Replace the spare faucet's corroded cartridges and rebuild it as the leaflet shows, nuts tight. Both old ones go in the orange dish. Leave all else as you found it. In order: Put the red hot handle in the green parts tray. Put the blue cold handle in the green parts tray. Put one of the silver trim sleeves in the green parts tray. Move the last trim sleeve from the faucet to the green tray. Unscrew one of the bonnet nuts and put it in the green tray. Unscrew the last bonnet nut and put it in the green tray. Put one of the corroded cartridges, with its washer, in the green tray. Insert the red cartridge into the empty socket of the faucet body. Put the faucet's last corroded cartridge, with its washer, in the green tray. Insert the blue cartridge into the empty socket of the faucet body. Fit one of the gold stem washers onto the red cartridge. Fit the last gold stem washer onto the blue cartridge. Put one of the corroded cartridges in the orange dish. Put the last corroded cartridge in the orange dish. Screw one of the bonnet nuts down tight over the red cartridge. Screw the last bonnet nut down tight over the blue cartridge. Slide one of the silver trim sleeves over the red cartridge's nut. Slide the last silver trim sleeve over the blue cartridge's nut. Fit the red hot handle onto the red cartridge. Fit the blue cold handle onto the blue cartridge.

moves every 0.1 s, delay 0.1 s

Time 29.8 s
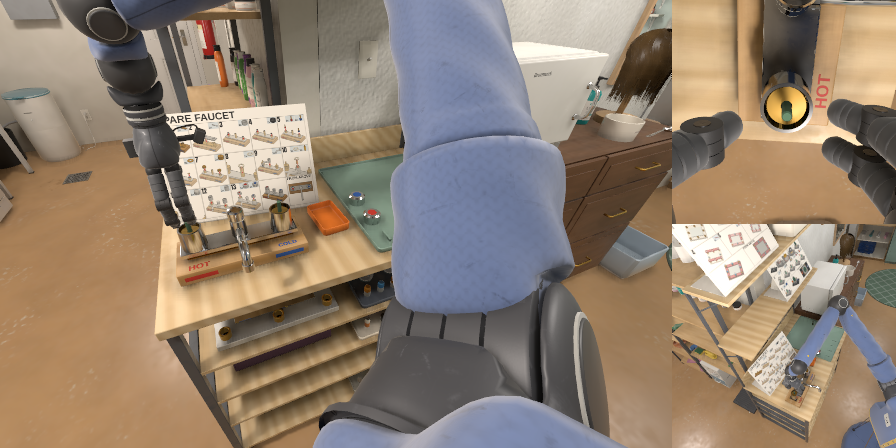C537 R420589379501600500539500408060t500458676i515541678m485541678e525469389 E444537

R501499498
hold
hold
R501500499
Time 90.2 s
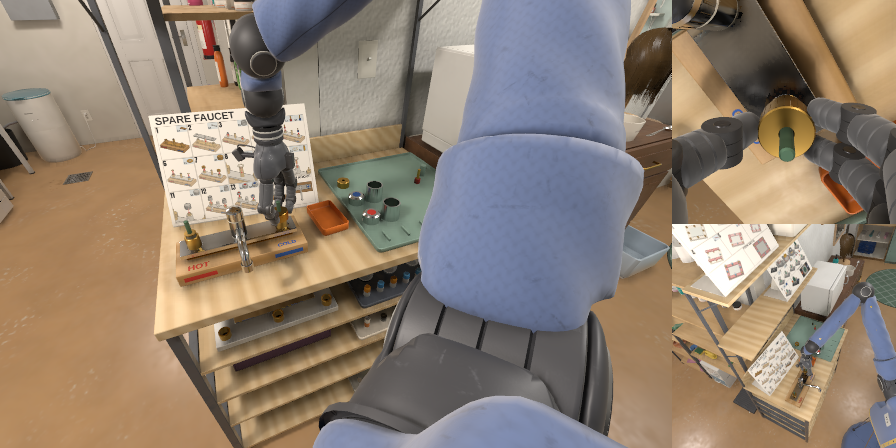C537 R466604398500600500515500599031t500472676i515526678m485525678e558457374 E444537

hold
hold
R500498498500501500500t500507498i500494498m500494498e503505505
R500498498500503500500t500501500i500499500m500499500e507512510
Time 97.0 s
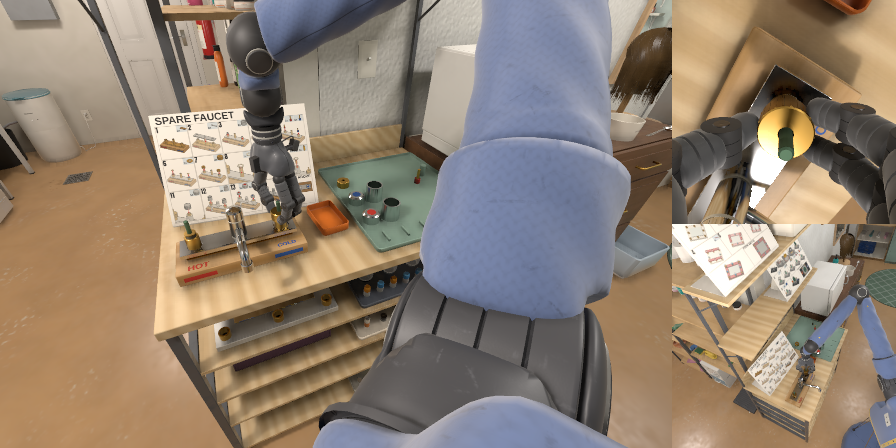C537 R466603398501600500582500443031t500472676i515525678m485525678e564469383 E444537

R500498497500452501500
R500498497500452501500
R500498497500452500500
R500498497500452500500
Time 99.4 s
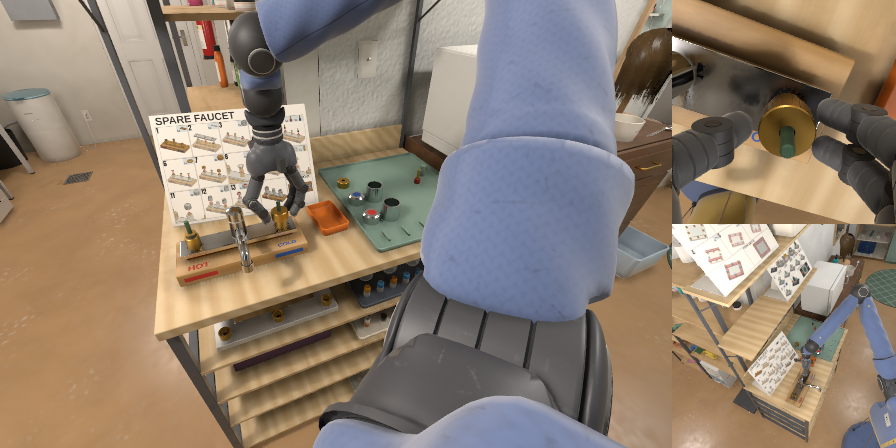C537 R466603398500600500578500563045t500465677i515533678m485533678e564467382 E444537

R500498499500549500500
R500499499500549500500
R500499499500549500500
R500499499500549500500
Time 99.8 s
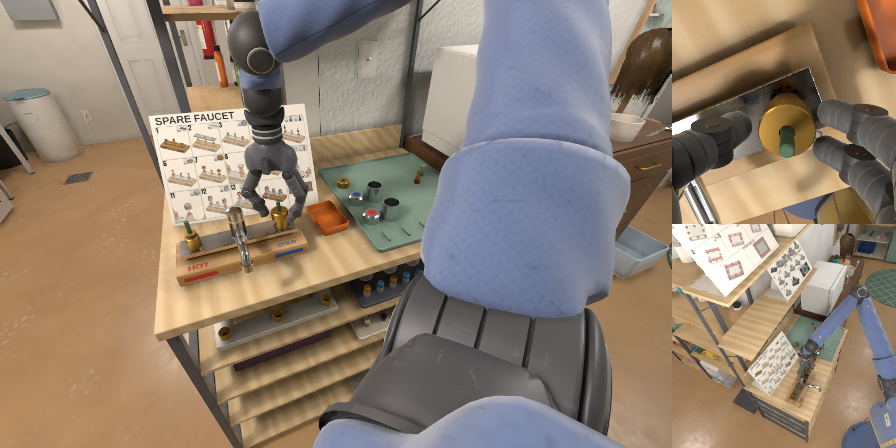C537 R466603398500600500600500494046t500465677i515534678m485533678e566471384 E444537

R500499499500549500500
R500498499500549500500
R501498499500549500500
R501498499500547500500
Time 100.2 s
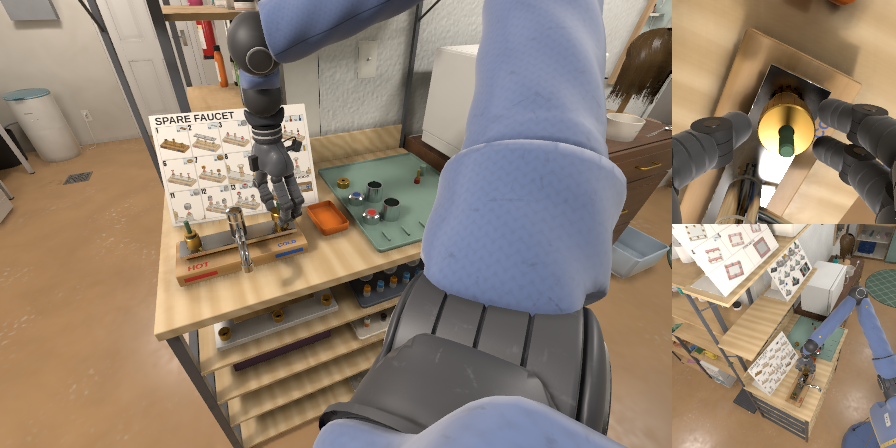C537 R466603398500600500563500422046t500465677i515534678m485533678e567474386 E444537

R500499499499546500500e500503503
R500499499499547500500
R501498498500548500500
R501498498500549500500
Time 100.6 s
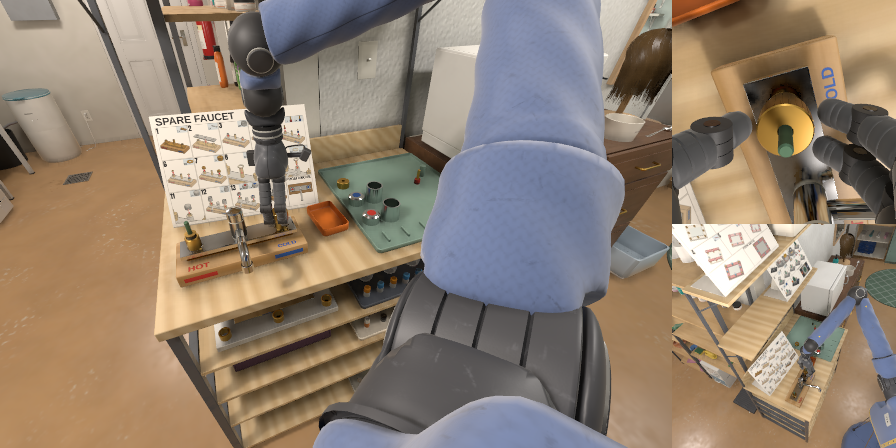C537 R466604399500600499497499400046t500465677i515534678m485533678e568476388 E444537

R501498499500550500500
R501499499500549500500
R501499499500547500500
R500499498500547500500
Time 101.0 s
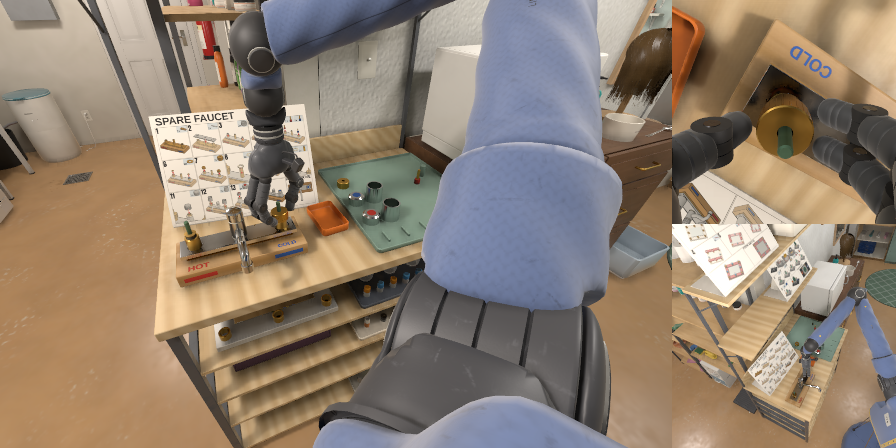C537 R466604399500600500431500428046t500465677i515534678m485533678e569480389 E444537

R500498498499547500500
R501498498499547500500
R501499498500547500500
R500499498500546500500
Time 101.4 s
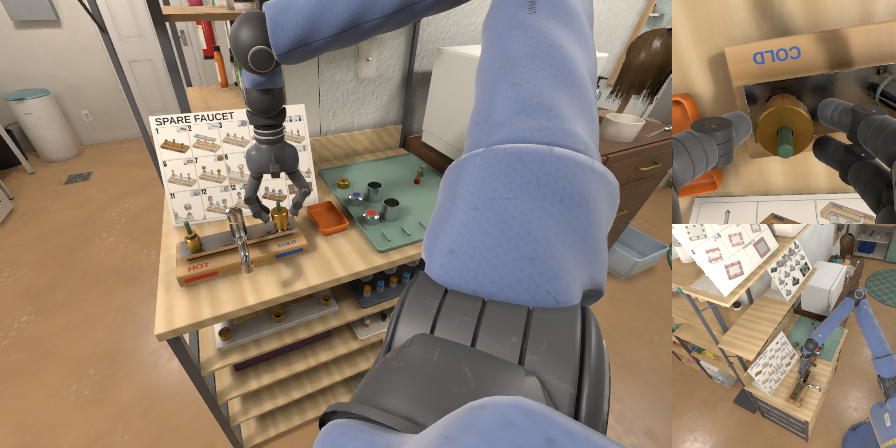C537 R466603398500600500401500490046t500465677i515534678m485533678e571483391 E444537

R500498498500547500500
R500498498500547500500
R501499498500547500500
R500499498500545500500
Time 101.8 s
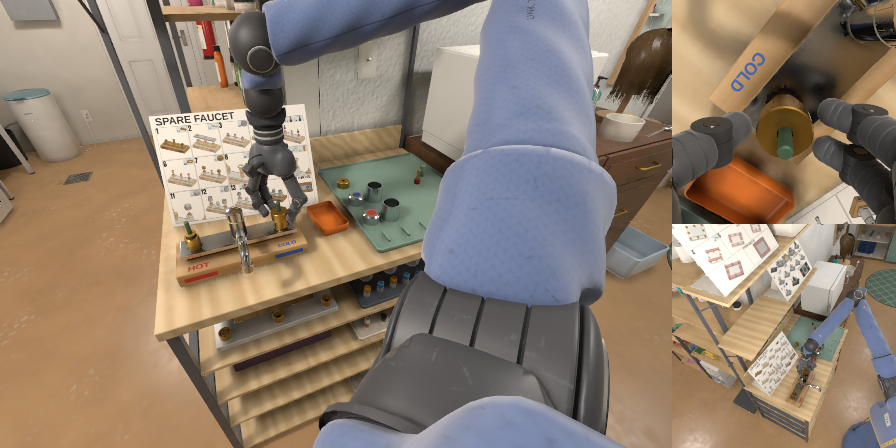C537 R466604398500600500413500549046t500465677i515534678m485533678e571485392 E444537

R500498498500529500500
R500498498500511500500
hold
hold
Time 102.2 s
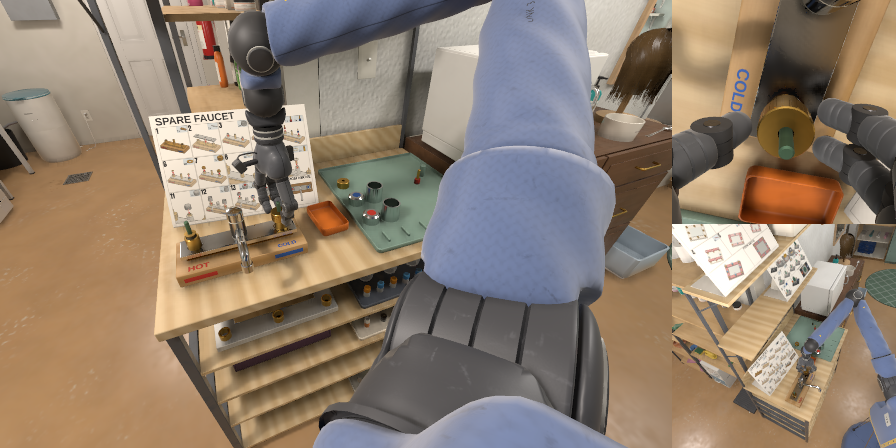C537 R466604398500600500442500582046t500465677i515534678m485533678e571486393 E444537

R500499499500499500500t500504500i500496500m500496500
R500498499500498500500t500505500i500495500m500494500
R500498499500498500500t500505500i500495500
R500498498500498500500t500505500i500495500m500494500
R500499498500497500500t500502500i500495500m500494500
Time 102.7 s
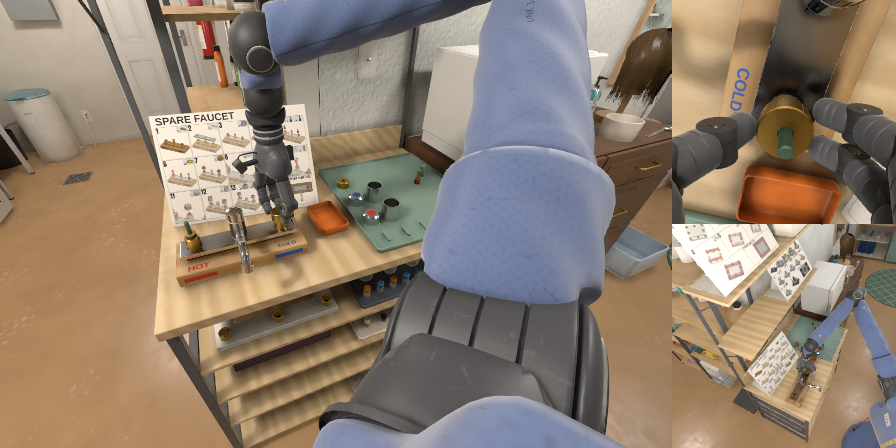C537 R466603398500600500441500581037t500469677i515529678m485529678e571486393 E444537

R500499499500496500500t500499500i500495500m500494500e503507503
R501499499500488500500t500499500i500499500m500500499
R501499498500477500500t500507498i500497499m500496498e501498498
R500498498500465500500t500513496i500492497m500492497e498489494
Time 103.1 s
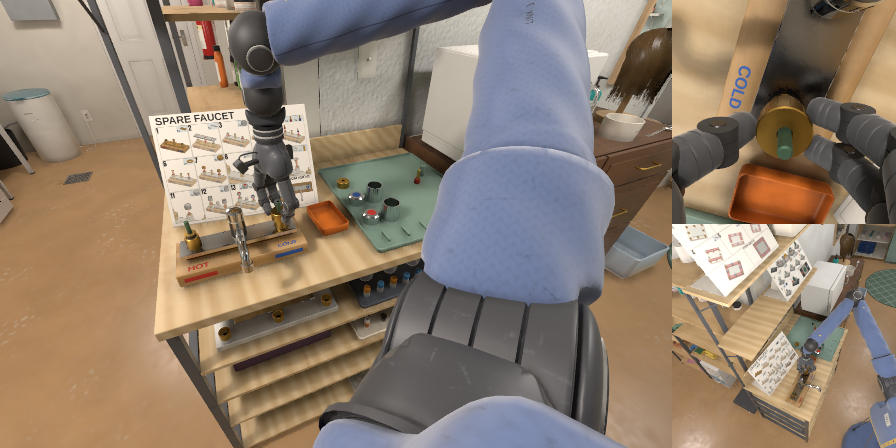C537 R466603398500600500433500574034t500469677i515526679m485525679e571487393 E444537

R500498498501456500500t500517495i500488496m500488496
R500498499501452500500t500515495
R499497499500452500500
R499498499500452500500m500488497
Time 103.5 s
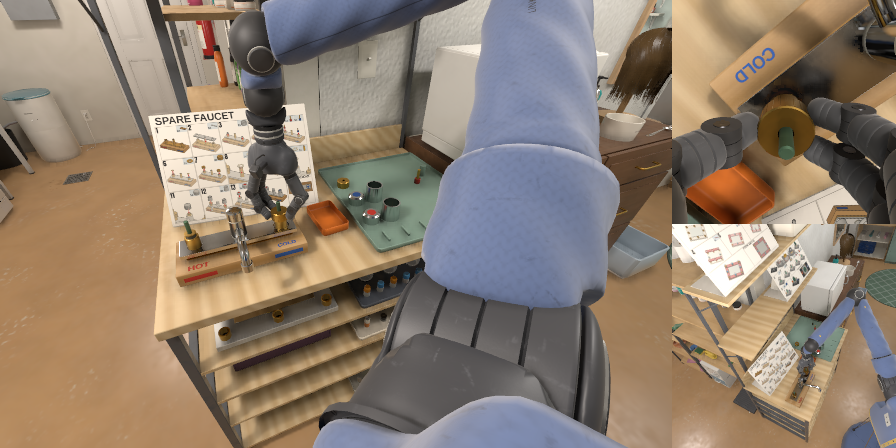C537 R467603398500600500403500523031t500472676i515526678m485525678e570482390 E444537

R499498498500452500500
R499497498500452500500
R499498498500453500500
R500498498500452500500
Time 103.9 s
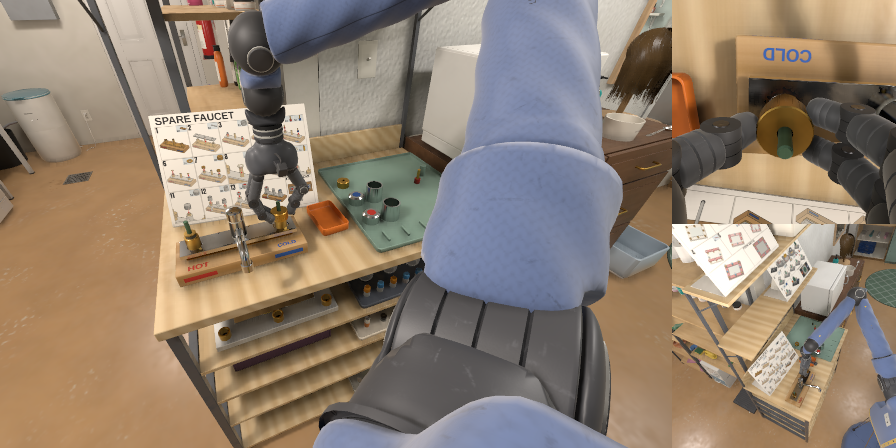C537 R466603398500600499411500454030t500471676i515525678m485524678e569478389 E444537

R500497498501452500500
R499498498501452500500
R499498498500452500500
R499497498500452500500
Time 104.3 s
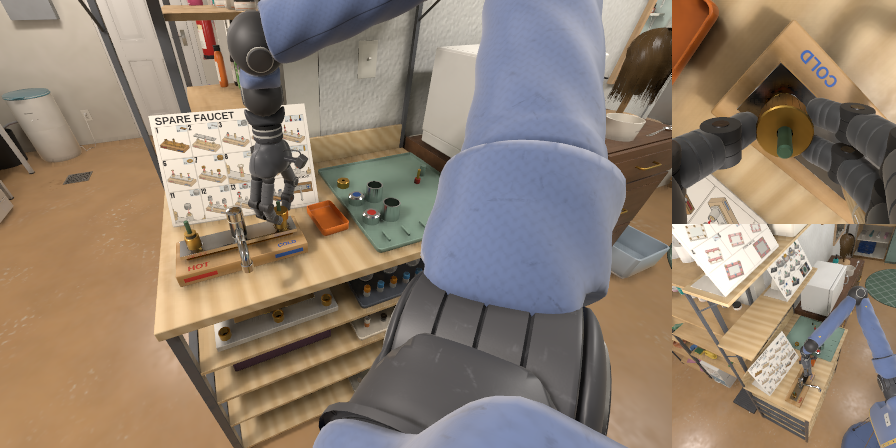C537 R466603398500600500455500411030t500471676i515525678m485524678e567474386 E444537

R499498498500452501500
R499498498500452500500
R500497498500452500500
R499498498501452500500
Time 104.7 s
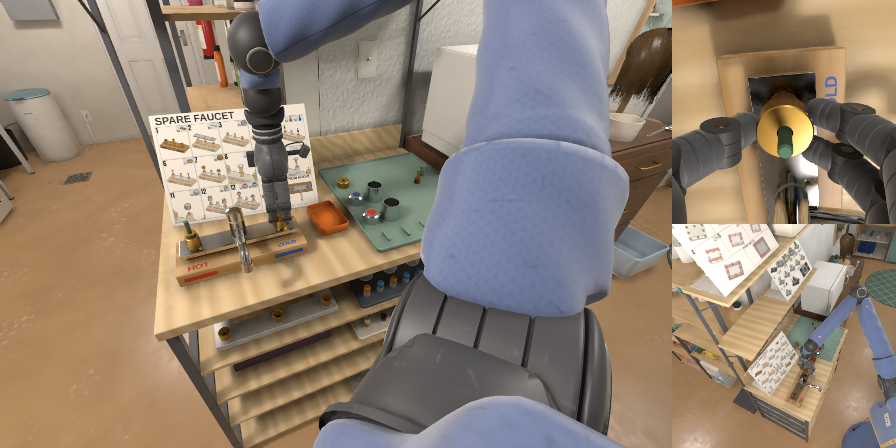C537 R466603398500600499534499406030t500471676i515525678m485524678e565471384 E444537

R499498498501452501500
R500497498500453501500
R500498498500453500500
R499498498501452500500
